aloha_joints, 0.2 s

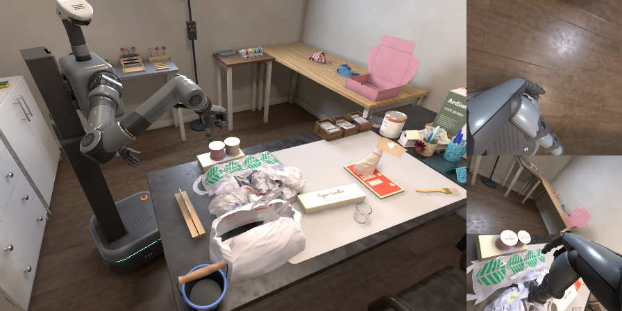R joints -42 59 66 118 95 -82 -33, 323 -590 1053, 9 -14 -98, 93 36 4, 53, tips 16 0 124, 28 93 125, 6 44 75, -13 40 66. L joints -41 15 -8 72 -92 22 -130, 211 236 502, 63 -66 -41, 11 -45 89, 96, tips 17 13 122, 29 -106 123, 6 -107 125, -18 -107 121. Torso joints 628. Base. Camera -160 -1309 1570, 50 64 -59, 78 -62 -1
[-0.724, 0.259, -0.140, 1.265, -1.606, 0.382, -2.268, 1.00, 0.017, 0.013, 0.122, 0.029, -0.106, 0.123, 0.006, -0.107, 0.125, -0.018, -0.107, 0.121, -0.729, 1.022, 1.159, 2.054, 1.652, -1.424, -0.570, 0.55, 0.016, 0.000, 0.124, 0.028, 0.093, 0.125, 0.006, 0.044, 0.075, -0.013, 0.040, 0.066, 0.628, 0.000, 0.000, 0.000]

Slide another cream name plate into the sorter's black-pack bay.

[-0.720, 0.263, -0.142, 1.264, -1.612, 0.381, -2.257, 1.00, 0.017, 0.013, 0.122, 0.029, -0.106, 0.124, 0.006, -0.107, 0.125, -0.018, -0.107, 0.121, -0.727, 1.028, 1.153, 2.051, 1.650, -1.421, -0.567, 0.55, 0.016, 0.000, 0.124, 0.027, 0.094, 0.125, 0.006, 0.044, 0.074, -0.013, 0.040, 0.066, 0.628, -0.017, 0.000, 0.000]
